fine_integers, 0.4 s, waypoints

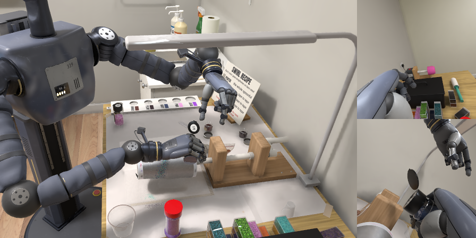R 583 121 177, 53 55 -64, 51 40 76, 0, tips 16 45 120, 23 54 122, 5 45 121, -12 53 122, -26 52 108. L 625 90 350, 15 -54 -83, -87 33 -37, 48, tips 15 -4 124, 15 -90 124, 6 -44 75, -10 -40 66, -22 -39 60. Base. Camera 921 -549 811, -45 70 -56, 83 56 3
58255,12088,17670,10935,23872,11544,0,1606,4493,12018,2283,5381,12240,488,4502,12077,-1241,5305,12198,-2603,5151,10760,62514,9050,34998,15145,-24222,8368,4766,1516,-391,12355,1476,-8951,12391,615,-4362,7450,-1010,-4028,6619,-2154,-3940,6000,0,0,0

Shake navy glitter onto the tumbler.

58529,10170,17260,7201,22417,7017,0,1805,6693,11018,1977,3816,11540,511,4338,11907,-1240,5311,12197,-2503,4851,10660,62508,9062,35009,15143,-24222,8370,4767,1520,-390,12354,1472,-8931,12392,616,-4409,7417,-1012,-4030,6635,-2124,-3943,6002,0,0,3
